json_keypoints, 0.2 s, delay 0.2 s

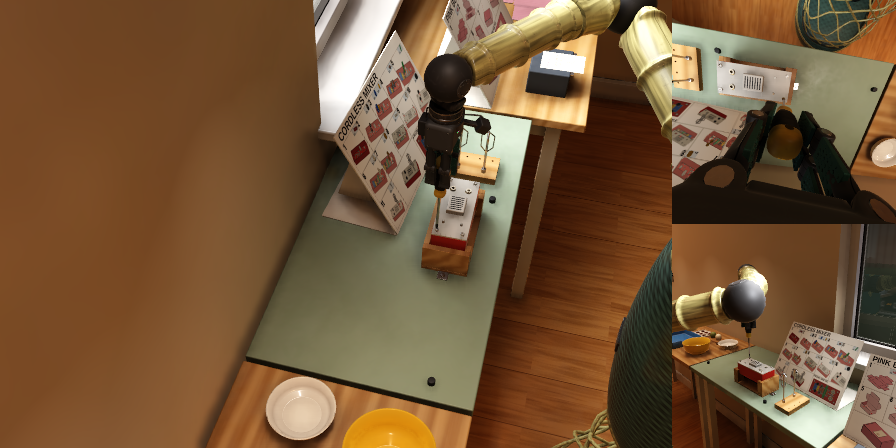R 608 -218 285, -1 1 -100, -1 100 1, 31. Base. Camera 286 888 1393, 31 -60 -74, -91 -42 -4
{"arm": {"points": [609.1, -218.4, 404.8, 607.7, -243.2, 284.7, 607.4, -192.2, 285.0]}, "base": [0.0, 0.0, 0.000]}

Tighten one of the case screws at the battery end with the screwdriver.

{"arm": {"points": [608.8, -218.1, 396.5, 611.5, -237.9, 276.3, 602.5, -197.3, 276.6]}}
